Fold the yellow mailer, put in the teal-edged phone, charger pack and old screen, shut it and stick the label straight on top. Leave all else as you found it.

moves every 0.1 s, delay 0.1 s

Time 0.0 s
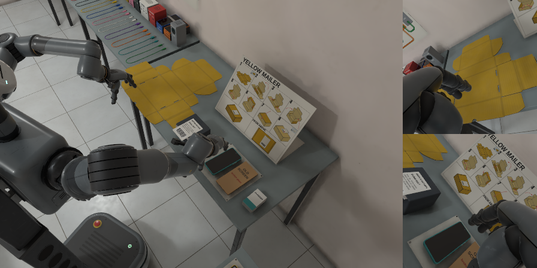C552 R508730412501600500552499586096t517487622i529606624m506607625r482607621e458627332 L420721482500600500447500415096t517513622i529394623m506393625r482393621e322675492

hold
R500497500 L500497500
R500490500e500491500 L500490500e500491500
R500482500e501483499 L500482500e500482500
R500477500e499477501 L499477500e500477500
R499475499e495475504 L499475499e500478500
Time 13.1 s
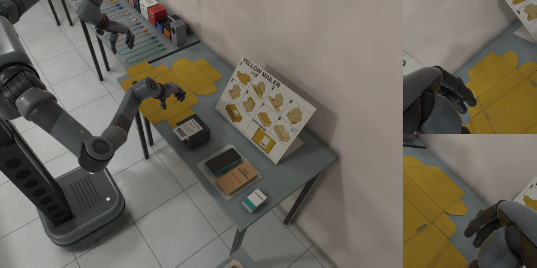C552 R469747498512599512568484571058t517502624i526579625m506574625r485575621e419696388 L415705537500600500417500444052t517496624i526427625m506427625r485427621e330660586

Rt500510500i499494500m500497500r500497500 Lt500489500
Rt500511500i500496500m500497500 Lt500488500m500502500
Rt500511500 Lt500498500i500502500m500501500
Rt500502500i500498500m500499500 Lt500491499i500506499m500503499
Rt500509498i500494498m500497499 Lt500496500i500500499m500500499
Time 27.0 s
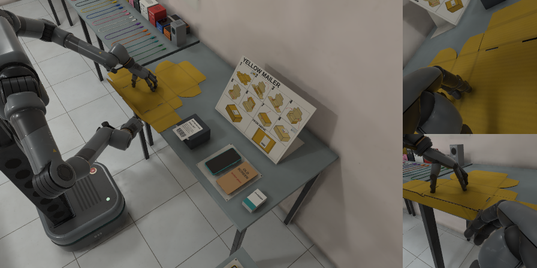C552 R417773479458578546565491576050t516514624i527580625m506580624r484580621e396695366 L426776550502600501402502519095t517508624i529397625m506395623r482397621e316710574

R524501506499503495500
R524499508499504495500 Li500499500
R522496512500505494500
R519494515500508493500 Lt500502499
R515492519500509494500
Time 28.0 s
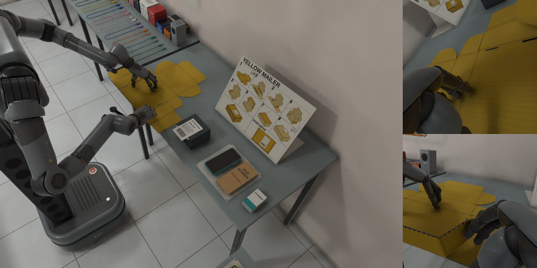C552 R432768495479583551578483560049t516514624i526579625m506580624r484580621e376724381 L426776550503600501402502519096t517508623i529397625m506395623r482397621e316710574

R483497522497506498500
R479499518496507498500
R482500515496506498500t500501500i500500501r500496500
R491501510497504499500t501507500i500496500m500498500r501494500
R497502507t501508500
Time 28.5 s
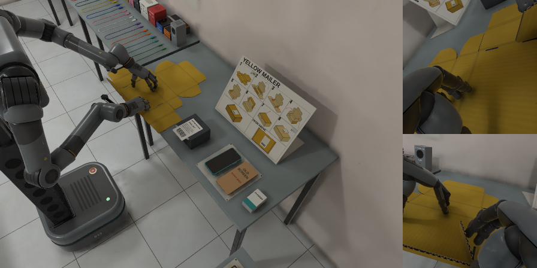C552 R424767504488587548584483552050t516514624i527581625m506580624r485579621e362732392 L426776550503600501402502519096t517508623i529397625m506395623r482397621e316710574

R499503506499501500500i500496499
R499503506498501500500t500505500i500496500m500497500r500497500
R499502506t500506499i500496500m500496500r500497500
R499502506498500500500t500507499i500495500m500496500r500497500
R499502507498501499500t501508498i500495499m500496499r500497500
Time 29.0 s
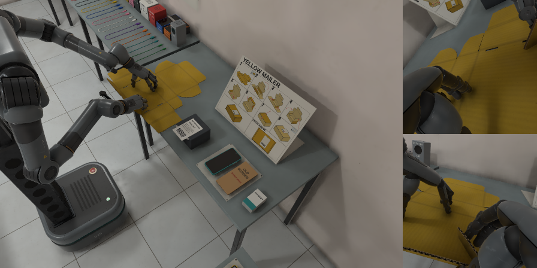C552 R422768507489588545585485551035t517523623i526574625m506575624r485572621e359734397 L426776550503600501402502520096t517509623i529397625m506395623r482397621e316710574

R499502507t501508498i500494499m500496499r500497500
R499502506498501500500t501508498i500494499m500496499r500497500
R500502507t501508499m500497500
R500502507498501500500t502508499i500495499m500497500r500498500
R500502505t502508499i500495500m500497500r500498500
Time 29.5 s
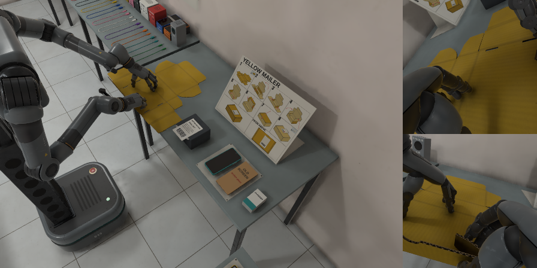C552 R421769510491590543586485550023t517530622i525567624m506570623r486568621e358736401 L426776550503600501402502519096t517509623i529397625m506395623r482397621e316710574

R500501503t501509498i500495499m500496499r500497500
Rt501510498i500494499m500496500r500496500
Rt501510498i500494499m500496500
Rt502510497i500494499m500496500r500497500
Rt502510497i500494499m500496499r500497500
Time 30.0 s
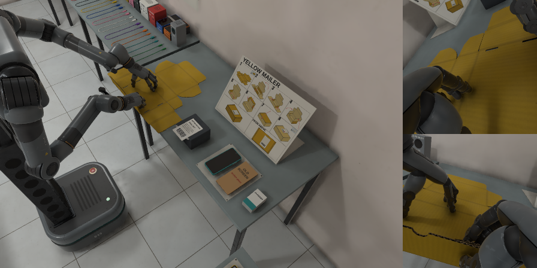C552 R421769511491590542586486549009t517537621i525561623m506564623r486563621e357736402 L426776550503600501402502519096t517509623i529397625m506395623r482397621e316710574

Rt502511496i499492498m500496499r500496500
Rt502512496m500496499
Rt502514495i499491497m500496499r500497500
Rt502512496r500497499
Rt502513495r500496499 L497510499t500499501i500505501m500506502r500504500
L497507500t500495502i499507501m500507502
L496503500t500490503i499512501m500510502r501507500
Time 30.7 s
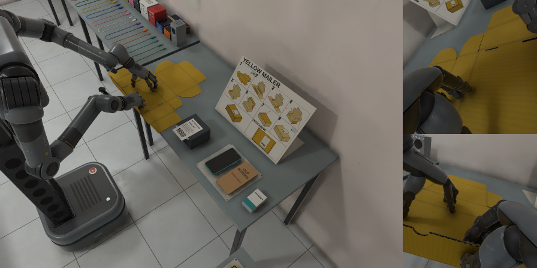C552 R421769511491590542586486549005t517538621i525559623m506560623r486559621e357736402 L426776550503600501402502519095t517508623i529398625m506395623r482398621e316710574

Rt502515495i499491497m500496499 L496500500t500481503i499514500m500512501
R500501501t503518493i499489496r500496498 L497497501t501471502i499518499m500514500r501507500
R494501500500496500500t503520492i499488496m500495498r500495498 L498495502t501475501i499515499m500510500r501505500
R489502499500493500500t503521491i499487495m500494498 L500492502t501481498i499512498m500508499r501508500
R491502498500495500500t503522491i499486495m500493498r500496498 L500491501t501486495i499511498m500510499
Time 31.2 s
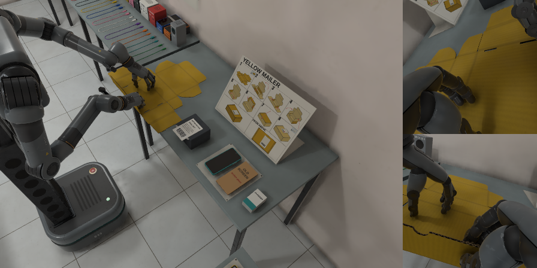C552 R420769511490590542584486552004t517539622i525559623m506559623r486559621e358736401 L425775550500600500402500520049t517481627i526421626m506410624r483407621e315709575

R494504498501498499500t502516494i499489496m500496498r500498499 L500491500
R496505498501500498500t502514495i499491497m500497499 L499491500t500501498i500501500r500503500
R497506498501500498500t503518493i499490497m500496499 L499491501t499510501i500496501m500504501r501507501
R498506499501500499500t503521491i499489496m500495498 L500492502t499516502i501492501r501508500
R498507499501500499500t504524489i499487495 L500491502499499500500t499511501i500496500m500503501r501508500
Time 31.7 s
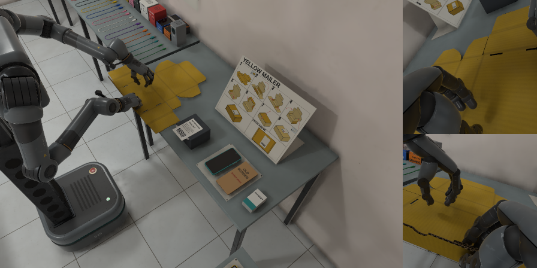C552 R417770510491590543582482555005t517537622i525558623m506558623r486558620e357735398 L424770550500600500402500520030t518471623i526429624m506421624r484416621e315707576

R497507499501500498500i499488495 L499489506497496500500i500498500m500502500
R497508499501500498500t504525489i499487495m500494498 L497487512493492501500t500503500i500498500m500499500r500501500
R498507499501500499500 L493483519488487502500t500502500m500499500
R498508499501500499500 L491480525484482502500t500503500i500498500m500498500r500498500
R498508500501500498500 L490479528483479503500t500503500i500498500m500498500r500498500
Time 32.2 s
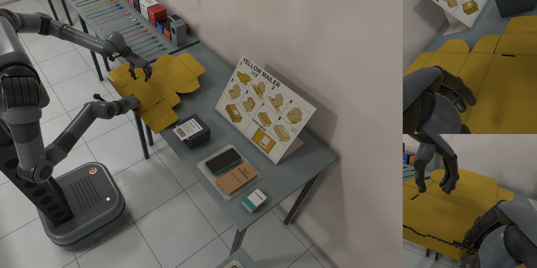C552 R416772509495588546581476554005t516537623i524558623m506558623r486558620e353734397 L422761556499599487400500504044t517483624i526423625m506422624r485422621e309703580

R498508500 L490479528482479503500i500498500r500498500
R498508499501500499500 L491479528482479503500t500503500i500497500m500497500r500497500
R498509499501500499500 L491480528483479503500m500498500r500498500e483489506
R498509499501501499500 L490479528483479502500t500503500i500497500m500497500r500497500
R499508500501501499500i499488496m500493497 L489479528482480502500
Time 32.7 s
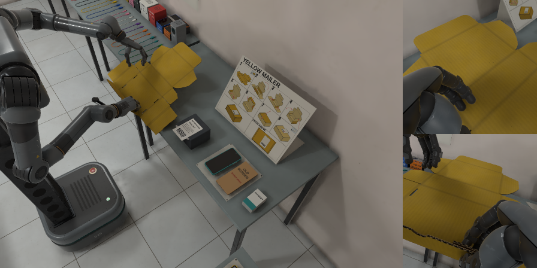C552 R415774509498587549579472554005t516537623i524557623m506558623r486558621e350733397 L417751569505590458405491469051t517487624i527420625m506419624r484419621e301699582

R499508500500500499500 L489480527482480503500t500504500i500496500m500496500r500496500
R500508499500500498500 L491481527482480503500
R500508499501500498500 L496485524480483502500m500498500
R500508500501500499500 L502490521478487501500
R501507501501500499500 L506493520476488500500
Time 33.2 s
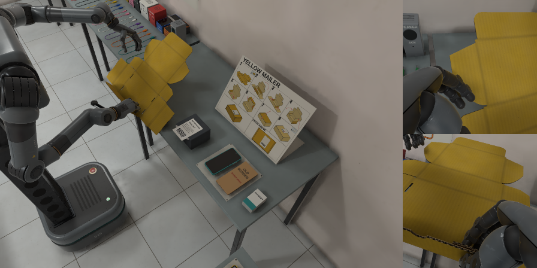C552 R415776508502586551578467553004t516537623i524557623m506558623r486558621e346733398 L412739582523571433422471444060t517491624i527415625m506415624r484415621e293695583

R501508501501500499500 L506494519475489499500
R501508501501501498500 L506494519475489499500
R500508500501501498500 L506493519475489500500
R500508500501500499500 L506494518475489500500
R502507501501500499500 L506495516478490499500
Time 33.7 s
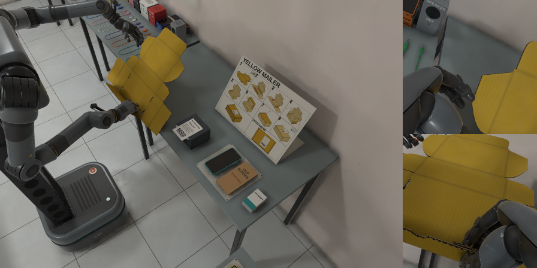C552 R415779508506584554577462551004t516537623i524557624m506558623r486558621e342732400 L416733593542529414435443450060t517491624i527415625m506415624r484415621e299700581

R502505501 L504497510486494499500
Rt505526489i500490496
L501501501500499501500
hold
hold
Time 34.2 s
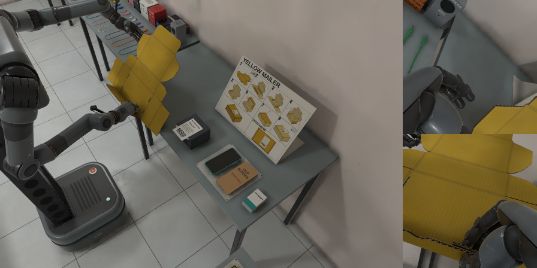C552 R415779508507583555576460551005t516536623i524556623m506558623r486558620e341732401 L417731597549514414438436455060t517491624i527415625m506415624r484415621e300702581

hold
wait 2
L502502501
hold
hold
Rt506527488i500491497m500493497
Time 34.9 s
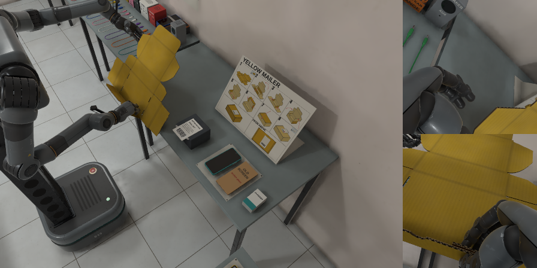C552 R415779508507583555576460551005t516536623i524556623m506558623r486558620e341732401 L418731597549514414438436455060t517491624i527415625m506415624r484415621e300702581

hold
L501502499r500504500
L502504495499500500500t500493500i500504500m500502500
L503506492498499500500t500498500i500502500r500502500
L503507491498498501500t500496500i500505500m500505500r500505500
L504506491t500493500i499509500m500509500
L506503490t500496500i500502500m500501500r500504500
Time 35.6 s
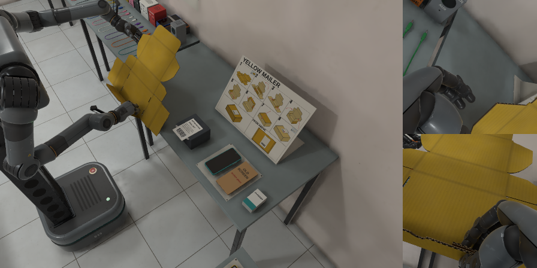C552 R415779508507583555576460551005t516536623i524557623m506558623r486558620e341732401 L418733594550512414439434455054t517488624i527418625m506418624r484419621e299703580

L508503488499500500500t501488498i500506499m500502499r500504500
L510502487t500498500i500504500m500504500r500504500
L512501487t500495500i499510500m500511500r501509500e504499501
L512500487t499492500i499510500m500511500r501511500
L511500487t499490500i499512500m500512500r501512500
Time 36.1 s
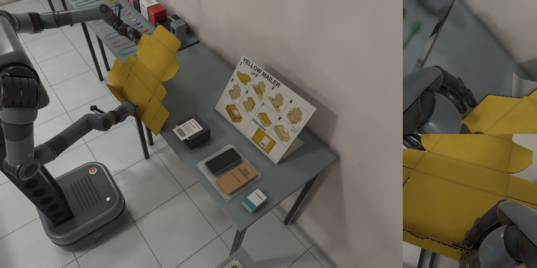C552 R415779508507583555576460551005t516536623i524557623m506558623r486558620e341733401 L423734587550511414439434456036t517479623i526428625m506426624r485427621e300704580

L511501487t500490500i500505500m500507500r500505500
L509501490t500498500i500505500m500505500r500505500
Lt500497500i500505500m500505500r500505500
Lt500497500
Lt500496500i499505500m500505500r500505500
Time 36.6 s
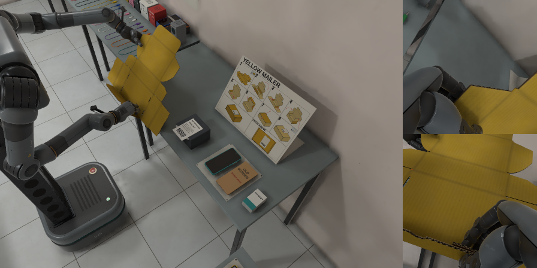C552 R415779508507583555576460551005t516536623i524557623m506558623r486558620e341733401 L427734581550511414439434456013t517469623i525440625m506439624r486440621e302704579

Lt500496500i499505500m500505500r500505500
Lt500496500i499506500m500505500r500505500
Ri500492497 Lt500496500m500505500r500505500
Li500502499
R502503501 Lt501489496i499507497m500502498r500505500
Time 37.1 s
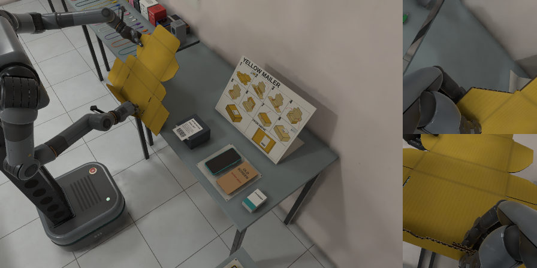C552 R415780508507583555576460551005t516536623i524557623m506558623r486558620e341733401 L427734581550511414439434456001t517464624i524447625m506447625r487447621e302704579

Lt503478491i499512495m500504497r500504498
Lt504471486i499516493m500507496r500506497
Li499516492
Lt504472487i499517492
Lm500507496
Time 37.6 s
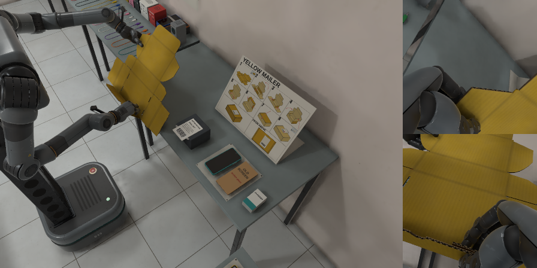C552 R415780508507583555576460551005t516536623i524557623m506558623r486558620e341733401 L427734581550512414439434456000t517462623i524448625m506448624r487448621e302704579

R503501501498501502500 L504501501501500499500
R504498502497501504500 L509502501503501498500
R505495503497500505500 L514503501504501497500
R505494503497500505500 L515504501504501496500
R506493503496500505500e519502496 L510506500505502495500
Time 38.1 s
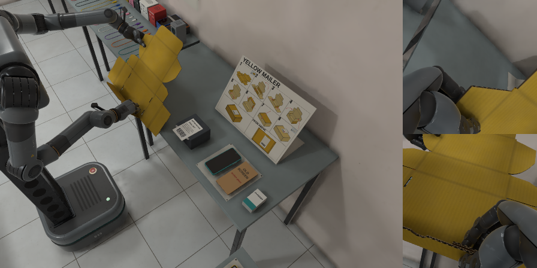C552 R415778509503585552578466552004t517536623i524557623m506557622r486557620e344733399 L431735582550513414436439453000t517462623i524448625m506448624r487449621e305705579

R506492503496500505500e520502496 L503508498506501493500
R506490504496501505500e520502498 L498511497506500492500
R506490504497501504500e518503500 L496513495505501492500
R506490506497500504500e518503502 L494514492506501492500
R507489507497500505500e518504505 L491516488507501491500
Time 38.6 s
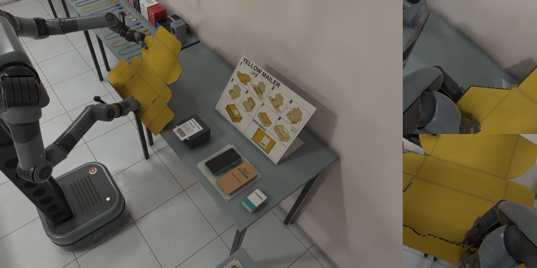C552 R417774509495589546581477554004t517536623i524557624m506556622r487556620e353734397 L432738582551515416428454448000t517461623i524448625m506448624r487449621e306709576

R507490507497500505500t505526489i500490496m500493496r500498500 L488517485507501490500
R507492507497500505500 L487517485507501489500
R504495505500500501500t504522490i499487495 L484513483509501487500
R499499502505500494500t503522491i499486495r500498499 L478509478512501483500
R494501498508500489500 L473504475513501480500
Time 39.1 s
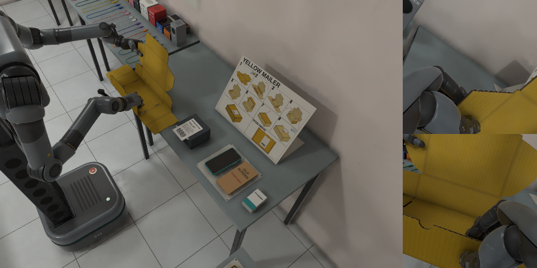C552 R419770511491590543582482554003t518540622i525561625m506558623r487555620e361735399 L425745577555518419421481442000t517461623i524448625m506447624r487448621e297718568

R491503497509500488500t502520492i499484494r500498499 L471502475513501480500
R492504498509500488500 L471507476514501480500
R493504498509500488500 L473512477514501480500
R494504499509500488500 L474516478514501479500
R494504499509500487500 L474519478514502479500m500507497
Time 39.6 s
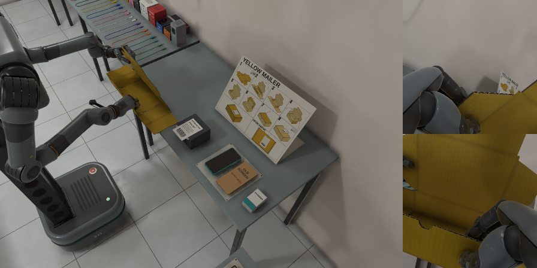C552 R416770509510581557575456549003t518540622i525561625m506558623r487555620e344732398 L409747566562518424423529444000t516462623i524449624m506447624r487447622e286731547

R495504499507500490500 L478521481513506484500
L483521484514513491500
L490516489513516498500
L497509495508514503500t506471487i499514494m500507497r501509496
L500504497505512506500
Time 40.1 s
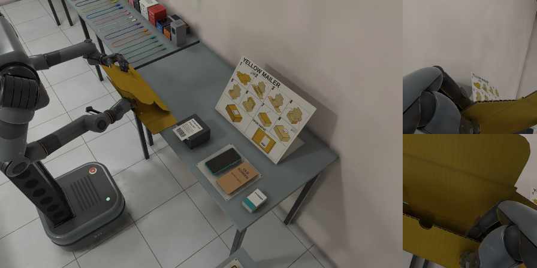C552 R415771508519575563569444546003t518540622i525561625m506558623r487555620e332730403 L400755559553526419424557468000t516463623i524450624m506447624r487445622e288735539

L501503498504511508500
L501504498502509507500
hold
Rt502519492i499484494
hold
